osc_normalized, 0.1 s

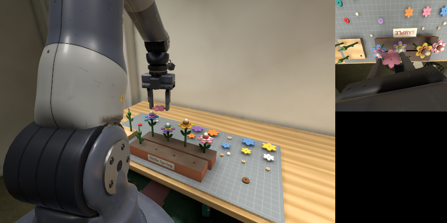R 452 129 196, 0 0 -100, 26 -97 0, 52. Base. Camera -31 -192 421, 79 47 -39, 50 -86 -1

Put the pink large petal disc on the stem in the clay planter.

[-0.079, 0.092, -0.009, 0.000, 0.000, 0.000, 0.17, 0.000, 0.000, 0.000]
